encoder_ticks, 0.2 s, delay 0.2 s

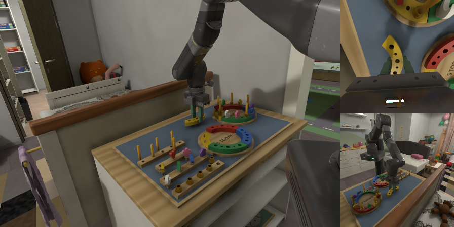R joints -45 76 54 0 50 -105, 571 412 41, 0 0 -100, -51 -86 0, 31. Torso joints 421. Base. Camera -276 232 439, 87 32 -39, 31 -95 -9
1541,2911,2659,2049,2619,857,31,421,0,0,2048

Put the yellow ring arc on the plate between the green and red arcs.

1539,2876,2683,2049,2631,953,21,421,0,0,2048
